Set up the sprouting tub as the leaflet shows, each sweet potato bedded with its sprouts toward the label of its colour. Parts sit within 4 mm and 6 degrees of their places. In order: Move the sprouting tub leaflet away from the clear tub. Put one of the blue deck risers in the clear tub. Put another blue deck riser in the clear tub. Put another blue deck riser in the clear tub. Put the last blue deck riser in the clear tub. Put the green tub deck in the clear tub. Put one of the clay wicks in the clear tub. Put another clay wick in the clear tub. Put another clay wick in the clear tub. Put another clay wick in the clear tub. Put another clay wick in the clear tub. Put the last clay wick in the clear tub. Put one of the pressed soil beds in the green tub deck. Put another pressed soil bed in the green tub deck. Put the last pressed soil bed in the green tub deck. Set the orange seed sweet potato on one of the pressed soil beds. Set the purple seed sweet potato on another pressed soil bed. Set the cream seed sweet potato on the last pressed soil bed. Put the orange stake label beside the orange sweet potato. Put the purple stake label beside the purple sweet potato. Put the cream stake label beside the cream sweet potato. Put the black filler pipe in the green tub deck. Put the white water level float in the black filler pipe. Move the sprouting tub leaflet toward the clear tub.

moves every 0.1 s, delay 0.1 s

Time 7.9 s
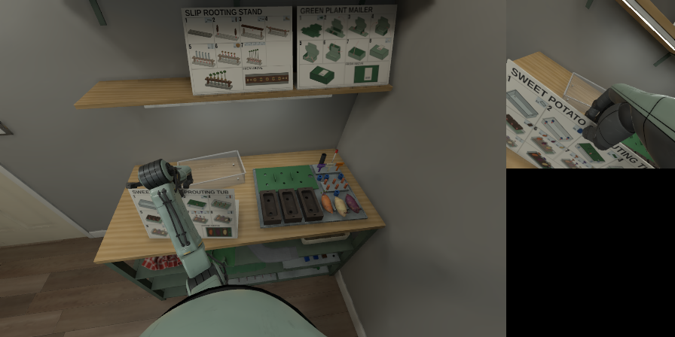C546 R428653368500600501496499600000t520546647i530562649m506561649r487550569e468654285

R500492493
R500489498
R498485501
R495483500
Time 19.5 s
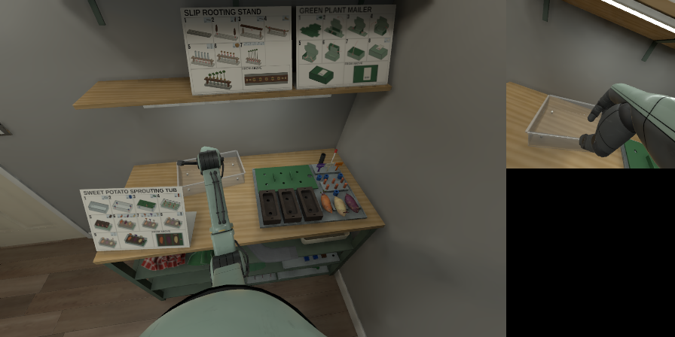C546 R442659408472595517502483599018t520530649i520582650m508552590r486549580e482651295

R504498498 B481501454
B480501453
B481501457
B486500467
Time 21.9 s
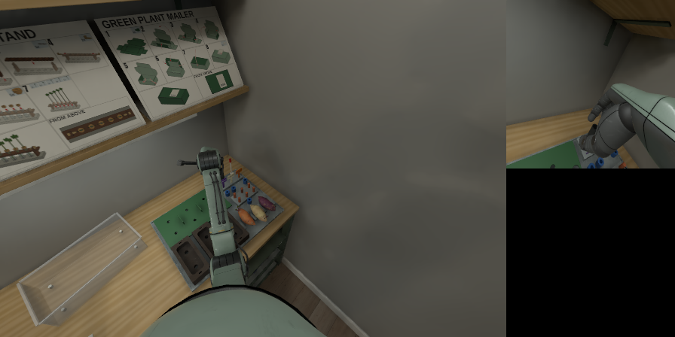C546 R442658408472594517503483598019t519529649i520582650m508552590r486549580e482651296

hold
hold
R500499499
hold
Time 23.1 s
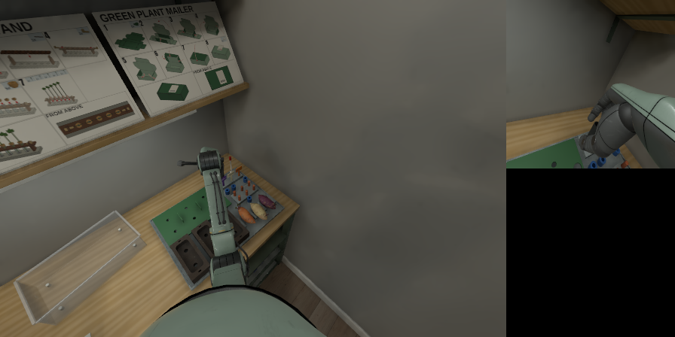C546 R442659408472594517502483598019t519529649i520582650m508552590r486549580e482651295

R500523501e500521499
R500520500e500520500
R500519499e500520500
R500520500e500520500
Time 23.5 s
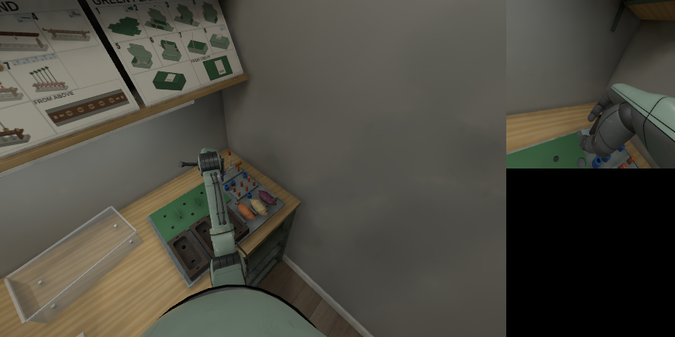C546 R442660408472594517502483599019t519529649i520582650m508552590r486549580e482652295

R500520500e500520500
R500519500e500520500
R500520500e500520500
R500520500e500520500
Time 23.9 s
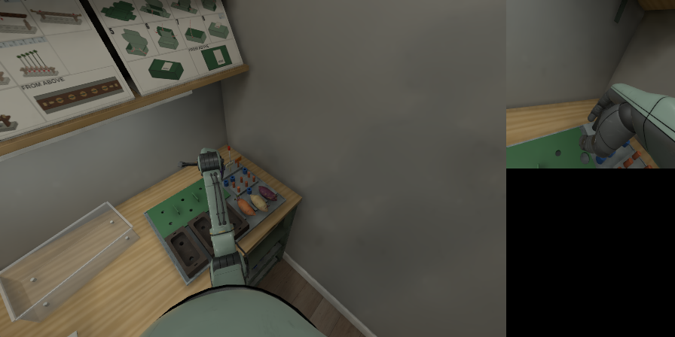C546 R442660408472594517502483598019t519529649i520582650m508552590r486549580e482652295

R500519500e500520500
R500519500e500520500
R500518500e500520501
R500513500e500519502
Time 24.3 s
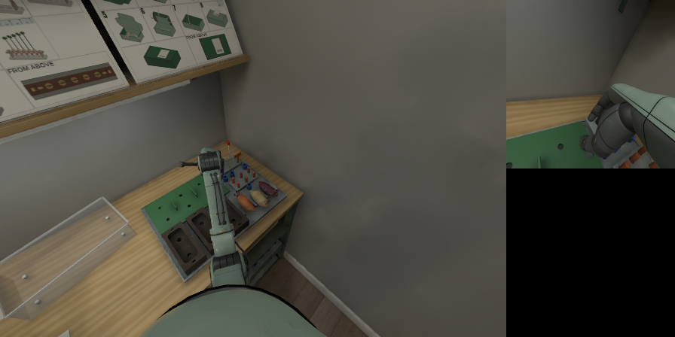C546 R442660408472594517502483598019t519529649i520582650m508552590r486549580e482652295

R500507500e500511502
hold
hold
hold
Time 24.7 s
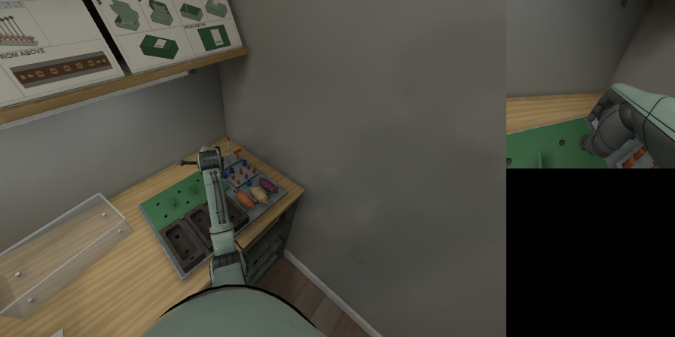C546 R442658408472594517502483598019t519529649i520582650m508552590r486549580e482651295

hold
R510502500499500503500
R520504500497500507500
R530506501496500510500
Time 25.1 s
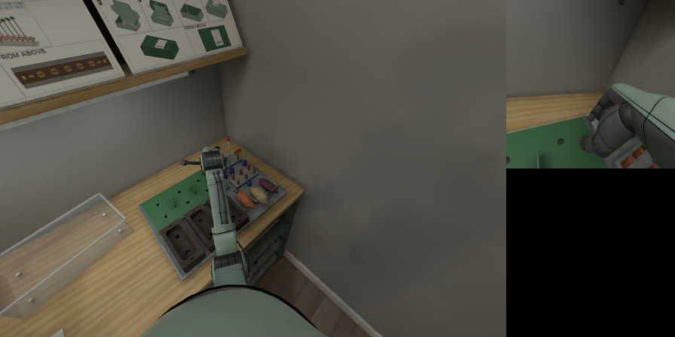C546 R445659408469594516503484599019t519529649i520582650m508552590r486549580e483652295

R537509503495501513500
R537513511494501515500
R533517519494501514500
R524518520496501511500
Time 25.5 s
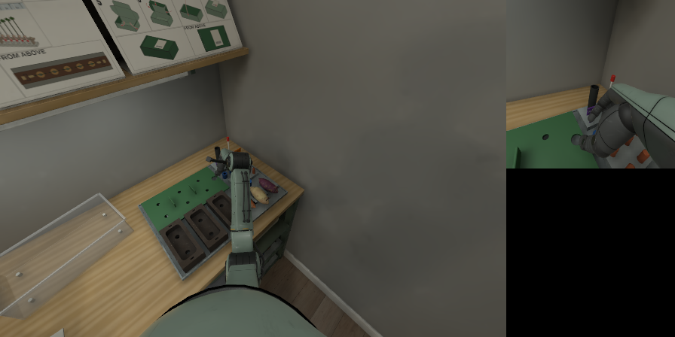C546 R459663412451587509506493600019t519529649i520582650m508552590r486549580e492652296

R515518515498502507500
R507515508499501503500
R501510502
R499505500
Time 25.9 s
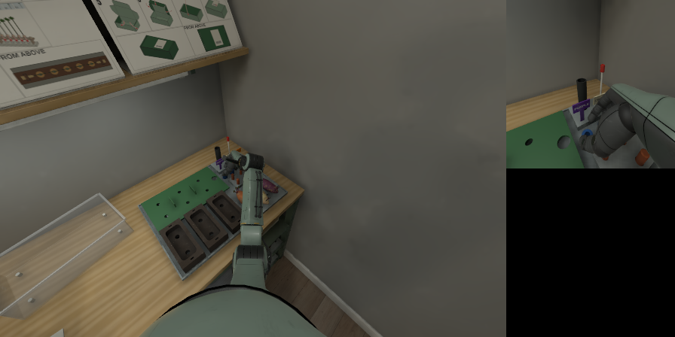C546 R465670417443582506507498600019t519529649i520582650m508552590r486549580e498649300

R499504500
R500502500
hold
hold
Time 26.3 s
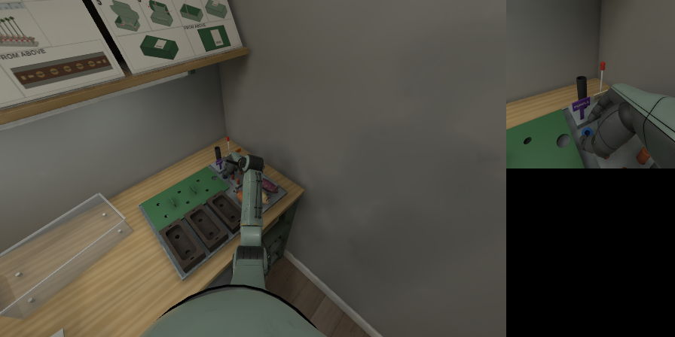C546 R464672417443582506507497600019t519529649i520582650m508552590r486549580e497650300

hold
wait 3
R499507500
R498514500500501501500
R499514499
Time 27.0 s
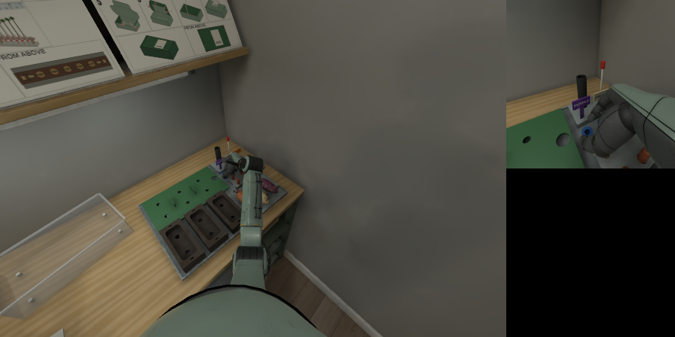C546 R464674417443582506507497600019t519529649i520582650m508552590r486549580e497650299

R500511499
R500506500
hold
hold
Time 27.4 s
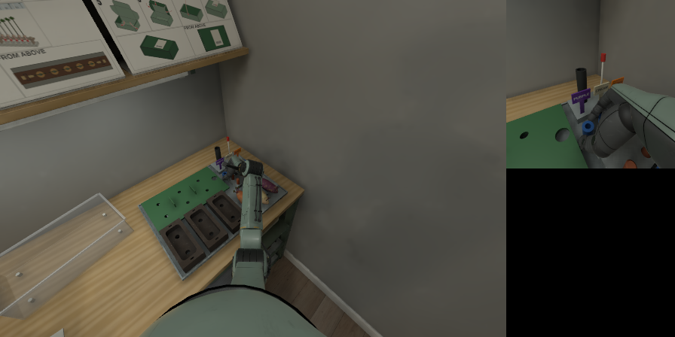C546 R464678417443582507508498600019t519529649i520582650m508552590r486549580e497651298

R500500500t500502500i500498500
Rt500505500i500495500
Ri500495500
Rt500504500i500495500
Rt500504500i501495500
Rt500499500i500497500
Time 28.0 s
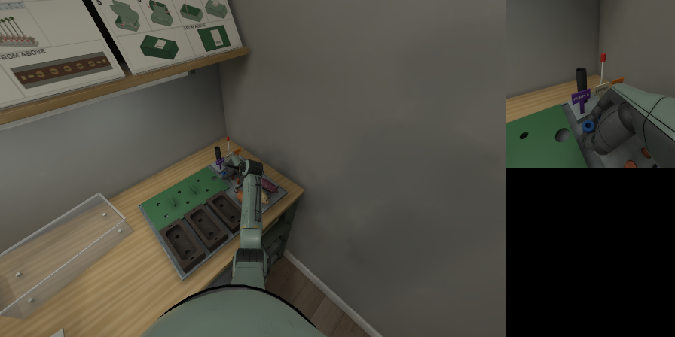C546 R464678417443582507508497600012t520534649i521578650m508552589r486549580e497651298

Rt500503499i500496499r500500499
Rt501507498i501493498m500500497r500500497
R500498500t501511497i501491497m500500496r500500496
R500489500m500500496r500500496
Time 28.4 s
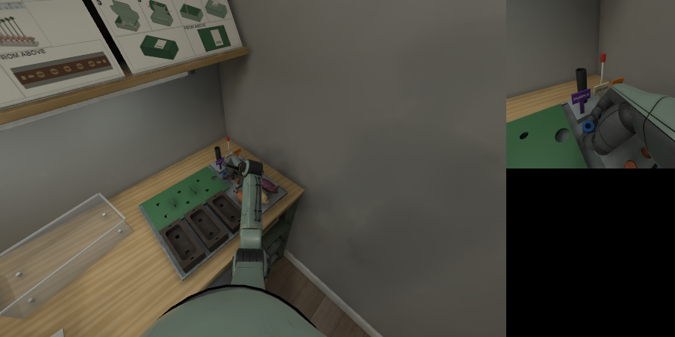C546 R464678417443582507508497600010t520534648i521575650m508552589r486549579e497651298

R499479499500499500500t501511498i502491498m500500496r500500497
R493473493500497500500t501510498m500500496r500500497
R485472485500494500500i501490497m500500496r500501497
R475475477500491500500
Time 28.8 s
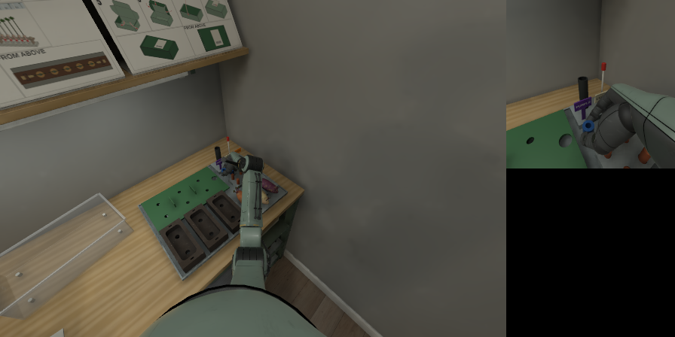C546 R463670415442582506506497600009t520536648i522576650m508553583r486549574e497650299

R467478472499488500500m500500496r500501497
R462483468499487500500
R460486467500486500500m500500497r500501497
R459490466500485500500m500501497r500501497
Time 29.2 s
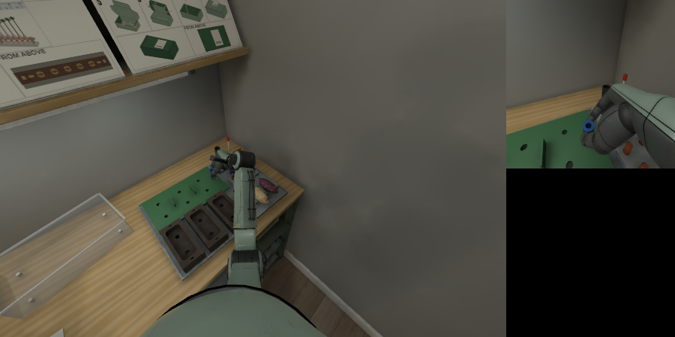C546 R450660403443582497491497600009t519536648i521575650m508553579r486550570e494652297

R459492465499485501500
R458494465499485501500
R458495466499485500500
R458495466499485500500
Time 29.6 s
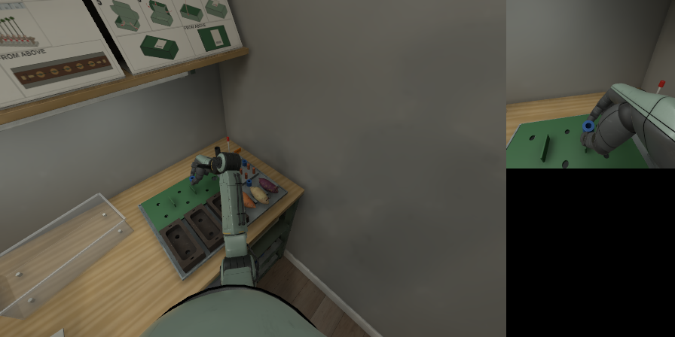C546 R432656387445582485470497595010t519536648i521575650m508554576r486551567e488653294

R457495465499485501500
R457496465499485501500
R458496465500485500500
R458496465500485500500
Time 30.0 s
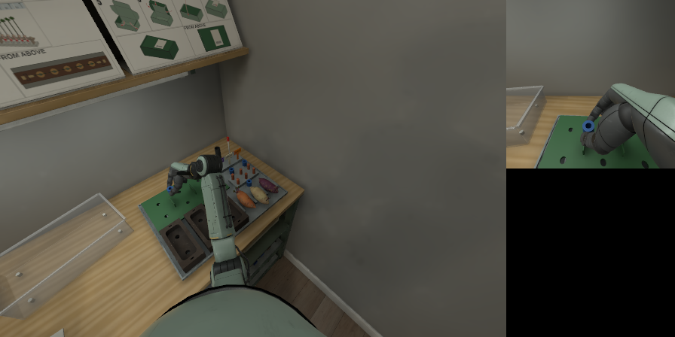C546 R413654371449582473449497586010t519536648i521575650m508554576r486551567e482654292

R458496466499485501500
R458497466499485501500
R458497466500486500500
R458497466500486500500
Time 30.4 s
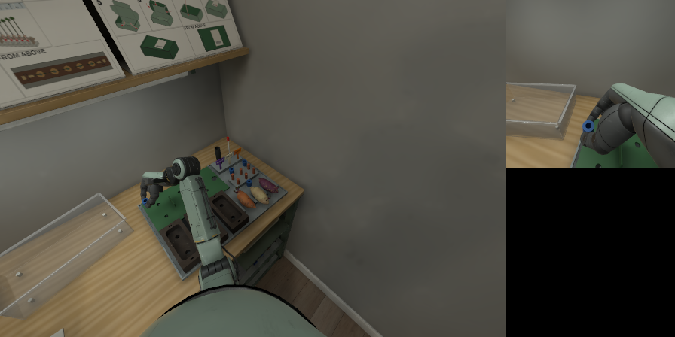C546 R395652355457582462431498572010t519536648i521575650m508554576r486551567e474652291

R458498466499486500500
R459498466500486501500
R460499467500487501500
R460501467500487500500
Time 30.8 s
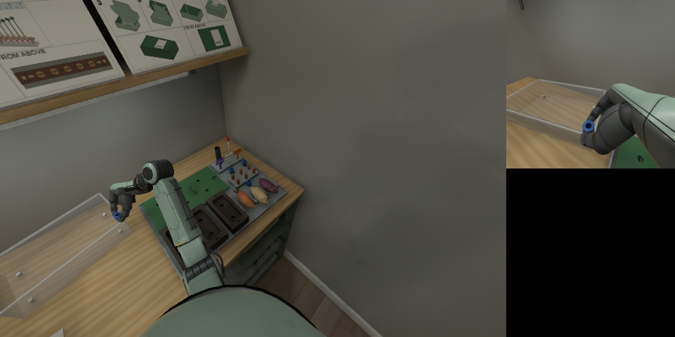C546 R377651339467582453417498556010t519536648i521575650m508554576r486551567e465650290

R460501467500487500500
R461503467500487501500
R462503467500487501500
R467503471500489500500
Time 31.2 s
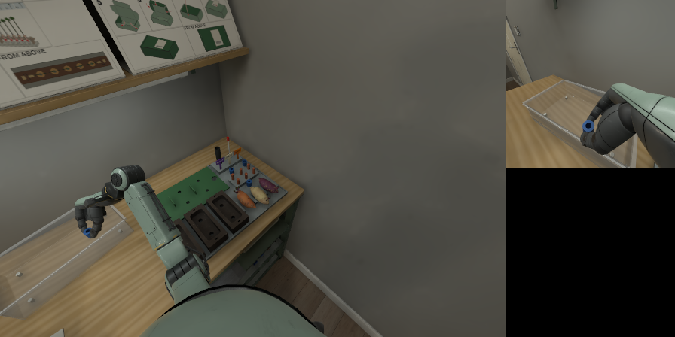C546 R359652324477582448407498537010t519536648i521575650m508554576r486551567e454646289

R474503478500491500500
R482502485500494501500
R489501491500497501500
R495500496
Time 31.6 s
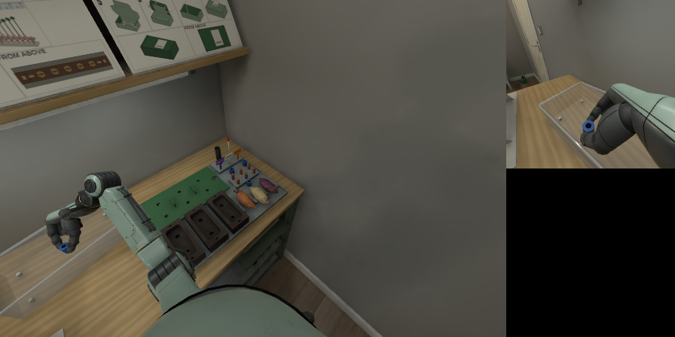C546 R348654313485582445403498523010t519536648i521575650m508554576r486551567e446641288

R498501498
R499501499500500500500
hold
hold
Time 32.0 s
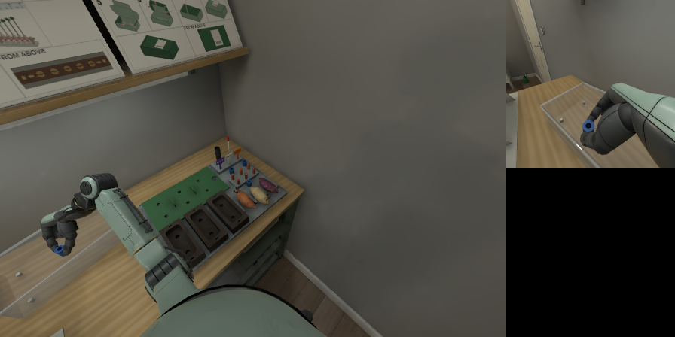C546 R346654312486582444402498522010t519536648i521575650m508554576r486551567e445641288

hold
hold
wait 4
R492502494499496500500
R483506488498493500500
